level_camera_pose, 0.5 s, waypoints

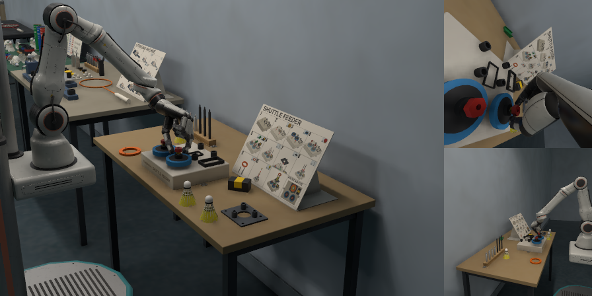R -168 746 2025, 1 83 -56, 100 -1 1, 16, tips 21 40 177, 22 92 178, 9 64 89, -14 61 79, -31 60 72. Base. Camera 875, 0 35 94, 100 0 0
R458687756501583444600499501016t500500500i500500500m500500500r500500500l500500500 B500500500

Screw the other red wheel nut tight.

R458683758501583444600499501020t500497500i500504500m499498513r500496508l500497508
